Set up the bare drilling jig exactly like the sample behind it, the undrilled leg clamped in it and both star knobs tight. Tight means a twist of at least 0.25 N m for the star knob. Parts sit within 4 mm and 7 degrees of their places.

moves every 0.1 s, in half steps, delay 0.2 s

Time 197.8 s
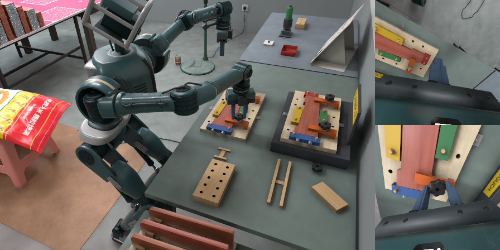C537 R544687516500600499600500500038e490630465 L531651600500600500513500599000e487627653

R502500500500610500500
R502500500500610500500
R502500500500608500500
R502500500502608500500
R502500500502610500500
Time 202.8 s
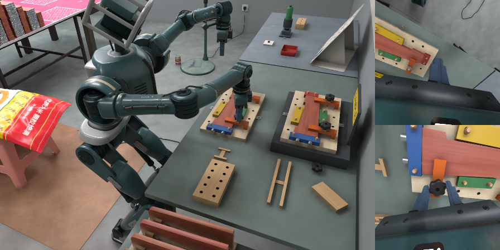C537 R544687516500600499511501599037e490633464 L531652600500600500513500599000e487627653

R500502500500614500500
R500502500500614500500
R500502500500614500500e498488500
R500502500500616500500
R500502500500616500500
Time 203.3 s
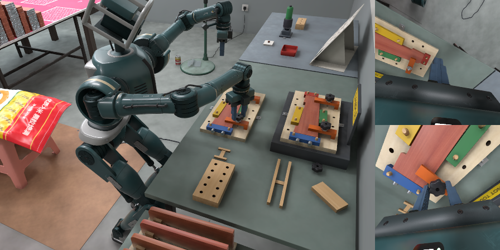C537 R544687516500600499592500540037e490631464 L531652600500600500513500599000e487627653

R500502500500614500500
R500502500500614500500
R500502500502614500500
R500502500502614500500
R500502500502616500500
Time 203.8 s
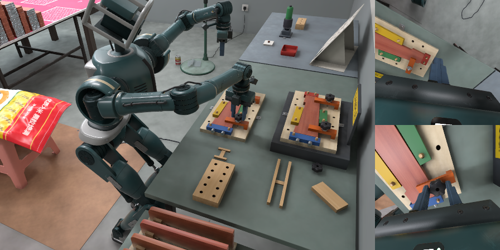C537 R544687516500600499578499437037e490629465 L531652600500600500513500599000e487627653

R500502500500616502500
R500502500502614502500
R500502500502614500500
R500502500502616500500
R500502500502616500500
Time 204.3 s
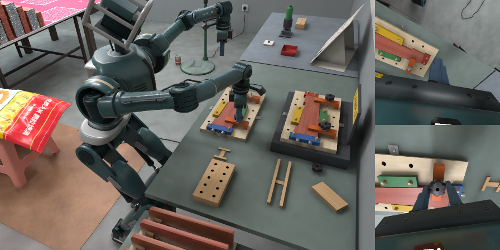C537 R544687516500600499480499402037e490627465 L531652600500600500513500599000e487627653

R500502500502614500500
R500502500502614500500
R500502500502614500500
R500502500502612500500
R500502500500594500500
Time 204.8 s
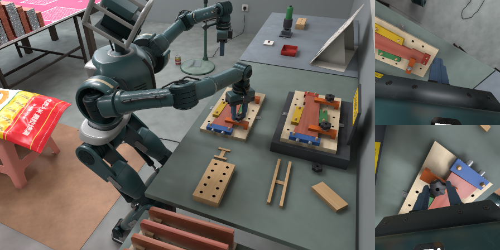C537 R544687516500600499404500473037e489625466 L531652600500600500513500599000e487627653

R500502500500568500500
R500502500500538500500
hold
hold
R500502500500472500510
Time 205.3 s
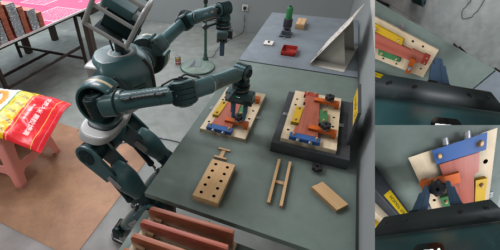C537 R544687516500600499411500546037e489623466 L531652600500600500513500599000e487627653

R500502500500442500500
R500502500500414500500
R500502500500392500500e500504498
R500502500500382500500
R500500500500380498500
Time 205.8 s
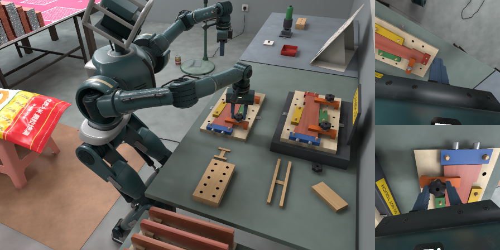C537 R544687516500600499401500510037e489624466 L531652600500600500513500599000e487627653

R502498500500382498500
R502500500500384500500
R500500500500384500500
R500500500500384500500
R500500500500384500500
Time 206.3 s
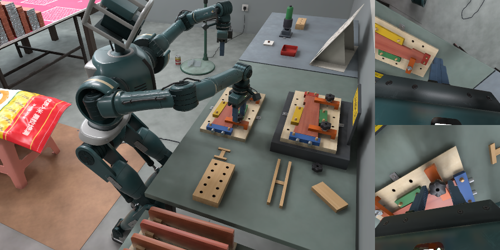C537 R544687516500600499447499415047e490626465 L531652600500600500513500599000e487627653

R500500500500384498500
R500500500500384498500
R500500500498384500500
R500500500498384500500
R500500500500384500500
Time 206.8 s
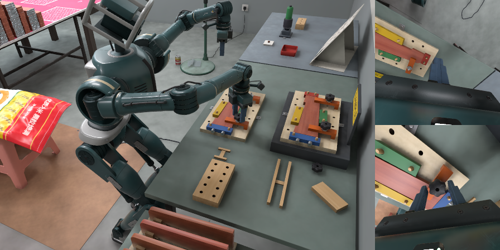C537 R544687516500600500552499415047e490629464 L531652600500600500513500599000e487627653

R500500498500384500500
R500500500500384500500
R500500502500382500500
R500500500500382500500
R500500500500384500500
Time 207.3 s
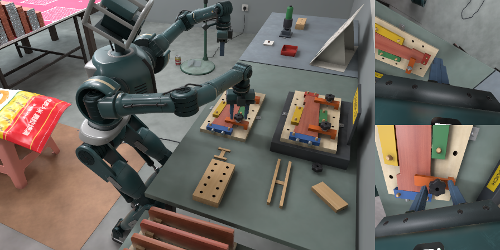C537 R544687516500600499600500509047e490631464 L531652600500600500513500599000e487627653

R500500500500384500500
R500500500500384500500
R500500500500384500500
R500500500500384500500
R500502500500388498500
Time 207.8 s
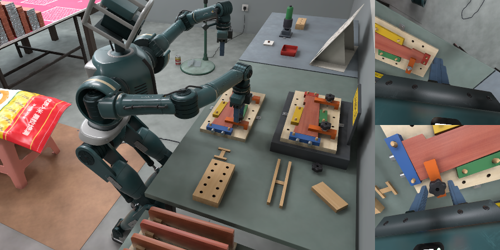C537 R544687516500600499536501593047e490633464 L531652600500600500513500599000e487627653

R500500500500406498500
R500500500498434500460
R500500500498488500460
R500500500500542500460
R500500500500582500462e500490502
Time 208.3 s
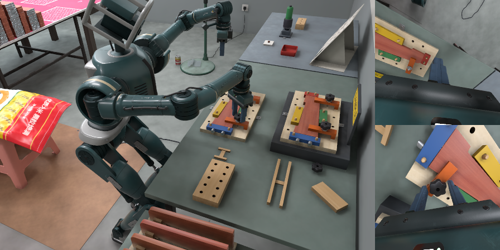C537 R544687516500600499448501585046e490634464 L531652600500600500513500599000e487627653

R500500500500606500500
R500500500502616500500
R500500500502618500500
R500500500502616500500
R500500500502616500500
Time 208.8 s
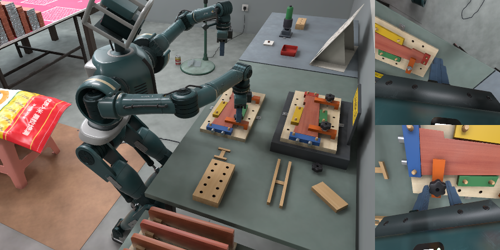C537 R544688516500600499521501598037e490632464 L531652600500600500513500599000e487626653

R500500500502616500500
R500500500502616500500
R500500500502616500500
R500500500502616500500
R500500500500618498500
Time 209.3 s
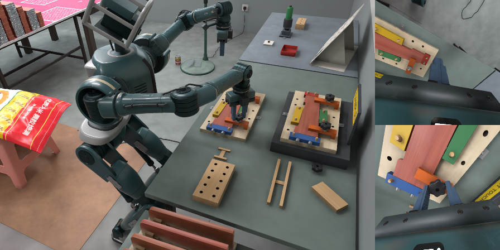C537 R544688516499600499597501525037e490631465 L531652600500600500513500599000e487626653

R500500500500618500500
R500500500500616500500
R500500500500616500500
R500500500500616500500
R500500500500616500500
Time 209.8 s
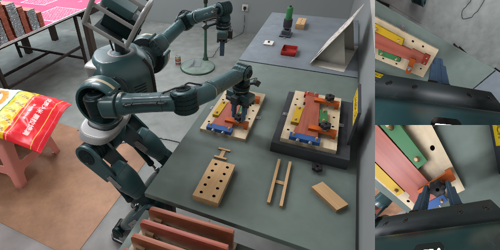C537 R544688516500600499566500424037e490630465 L531652600500600500513500599000e487626653

R500500500500616500500e498484504
R500500500500616500500
R500500500500616500500
R500500500500616500500
R500500500500618500500
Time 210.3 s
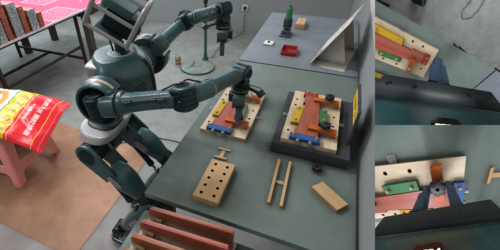C537 R544688516500600499462499407037e490627465 L531652600500600500513500599000e487627653

R500500500500618500500
R500500500500616500500
R500500500500612500500
R500500500500594500500
R500500500500570500500
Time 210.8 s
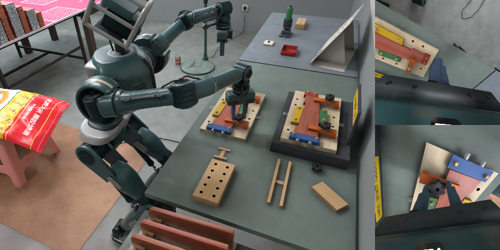C537 R544688516500600499400500493037e489624466 L531652600500600500513500599000e487627653

R500500500500538500500
R500500500500514500500
hold
hold
R500500500500472500510
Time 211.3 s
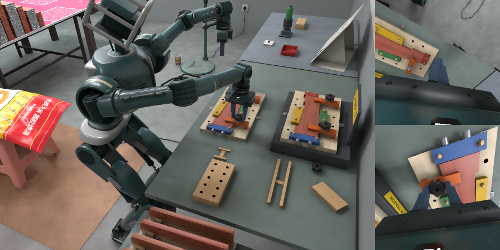C537 R544688516500600499411500546037e489623467 L531652600500600500513500599000e487627653

R500500500500442500500
R500500500500416500500
R500500500500396500500
R500500500500386500500
R500500500500384500500
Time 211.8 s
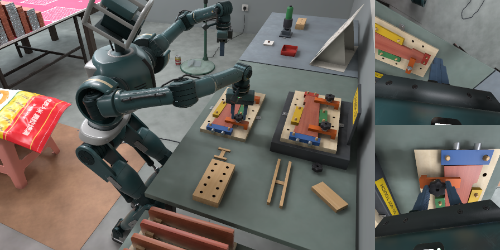C537 R544688516500600499400500509037e489624466 L531652600500600500513500599000e487627653

R502500500500386500500
R500500500500386500500
R500500500500386500500
R500500500500386500500
R500500500500386498500
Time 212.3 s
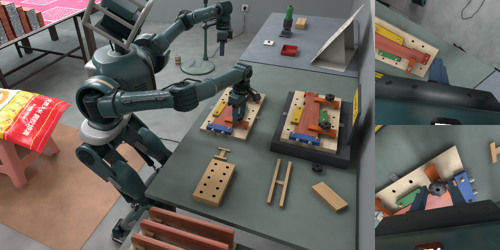C537 R544688516500600499446499416047e490627465 L531652600500600500513500599000e487627653

R500500498500384498500
R500500500500384500500
R500500500500386500500
R500500500500386500500
R500500500500386500500
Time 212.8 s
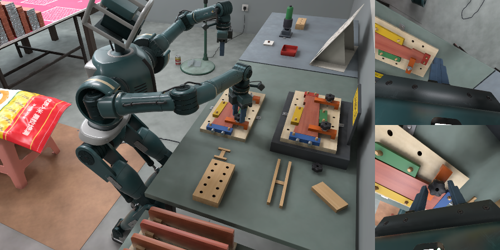C537 R544688516500600499550499414047e490629464 L531652600500600500513500599000e487627653

R500500500500386500500
R500500500500386500500
R500500500500384500500
R500500500500384498500
R500500500500386498500
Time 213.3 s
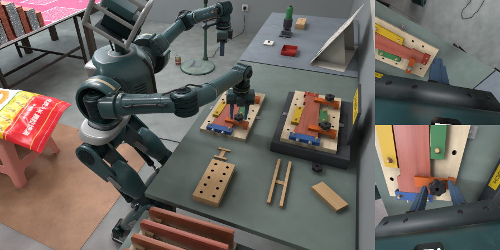C537 R544688516500600499600500504047e490631464 L531652600500600500513500599000e487627653

R500500500498386500500
R500500500498386500500
R500500500500390500500
R500500500500408500500
R500502500500434500460
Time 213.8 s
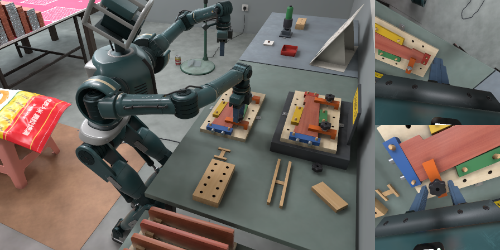C537 R544688516500600499542501591047e490633464 L531652600500600500513500599000e487627653

R500500500500488500460
R500500500500542500460
R500498500500582500461e500488502
R500500500500606500500
R500500500500614500500
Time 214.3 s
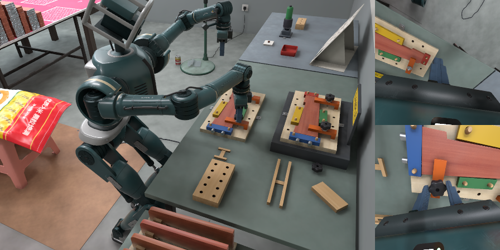C537 R544688516500600499510501599038e490633464 L531652600500600500513500599000e487627653

R500500500500614500500
R500500500500614500500
R500500500500616500500
R500500500500616500500
R500500500502614500500
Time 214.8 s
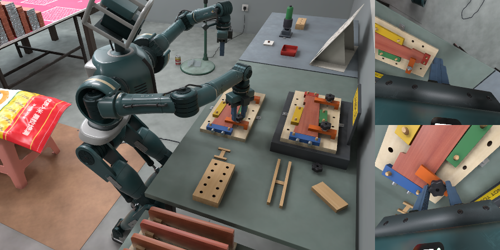C537 R544688516500600499591500541037e490631464 L531652600500600500513500599000e487626653

R500500500502614500500
R500500500502614500500
R500500500500614500500
R500500500500612502500
R500500500502594500500
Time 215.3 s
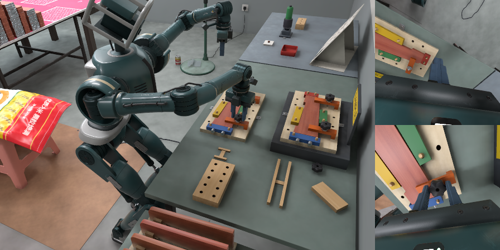C537 R544688516500600499578499438037e490630464 L531652600500600500513500599000e487626653

R500500500502574500500
R500500500502566500500
R500500500502564500500
R500500500502562500500
R500500500502562500500
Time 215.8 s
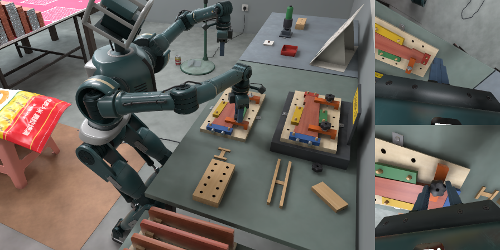C537 R544688516500600499506499400037e490628465 L531652600500600500513500599000e487626653

R500500500502564500500
R500500500502564500500
R500500500502564500500
R500500500502564500500
R500500500502562500500e498488500
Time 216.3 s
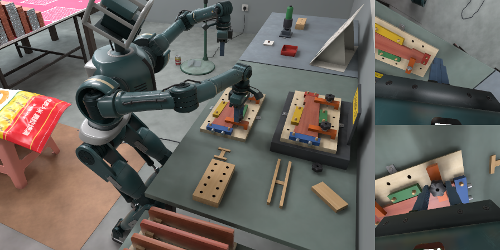C537 R544688516500600498448499415037e490627465 L531652600500600500513500599000e487626653

R500500500502562500500
R500500500502564500500
R500500500500564500500
R500500500500564500500
R500500500500562500500
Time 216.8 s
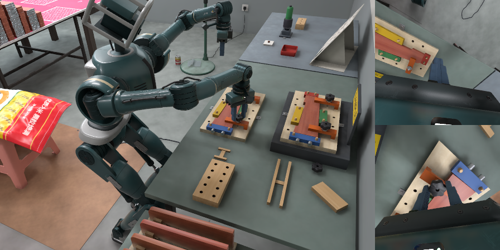C537 R544688516500600499409499459037e490625466 L531652600500600500513500599000e487626653

R500500500500548500500
R500500500500532500500
R500500500500490500500
hold
hold
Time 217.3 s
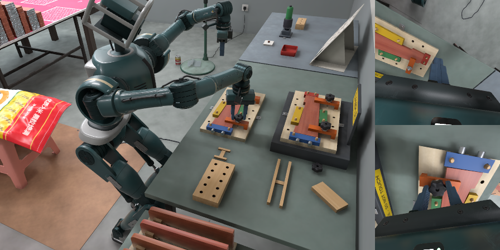C537 R544688516500600499400500504037e489624466 L531652600500600500513500599000e487626653

hold
hold
R500500500500510500500
R500500500500522500500
R500500500500528500500
R500500500500528500500
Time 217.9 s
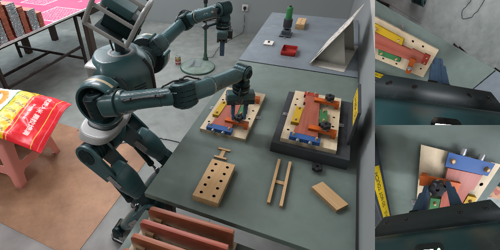C537 R544688516500600499400500498037e489624466 L531652600500600500513500599000e487626653

R500500500500520500500
hold
hold
R500500500500504500513
hold
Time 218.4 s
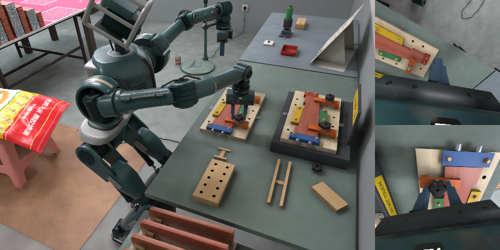C537 R544688516500600499401500513037e489624466 L531652600500600500513500599000e487626653

R500500500500504500500
hold
R500496500
R500476500
R500454500
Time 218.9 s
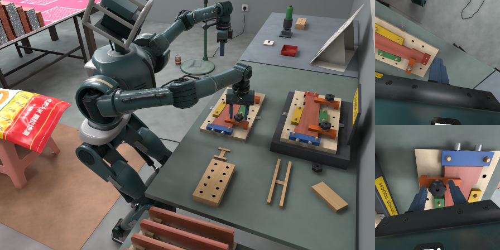C537 R543688516500600499401500515050e489624466 L531652600500600500513500599000e487626653

R500444500
R498448500
R500468500
R500490500
hold
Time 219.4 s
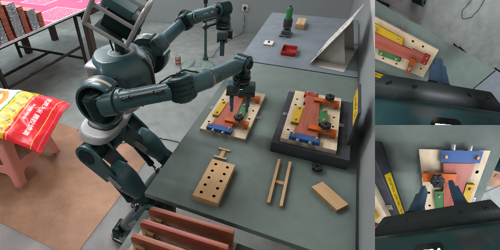C537 R543677516500600499401500516050e488619467 L531652600500600500513500599000e487626653

hold
B500500502
B501499510
B502499521
B504498532
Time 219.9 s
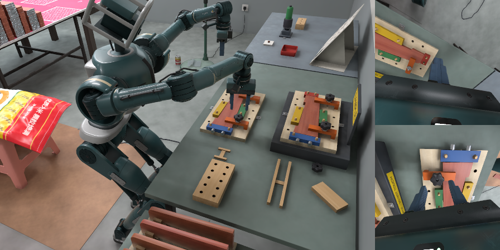C537 R544676517500600499401500515050e488618467 L531652601500600500512500599000e487626653

B505497541
B506497550
B507496558
B508496565
B508496571
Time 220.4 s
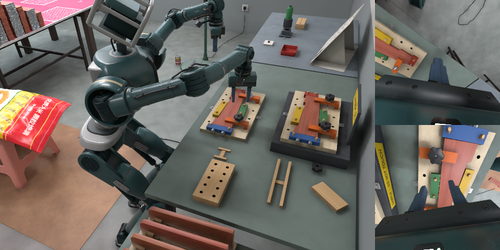C537 R547676534500600499400500500050e498618475 L522651615500600500497500600000e472626659

B508496575
B509495577
B509495577
B509495577
B509496575
